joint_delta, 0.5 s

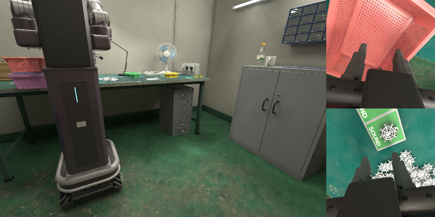R joints -8 52 24 82 5 22 -73, 476 -124 825, -1 3 -100, 97 -24 -2, 41. L joints 12 26 -13 145 0 22 -1, 326 245 1014, -1 0 -100, 19 -98 0, 50. Torso joints 764. Base. Camera -1108 -65 963, 84 -43 -32, -45 -89 2

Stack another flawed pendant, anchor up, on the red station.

R630463525573551458879500 L500500500500499500501500 B500500500
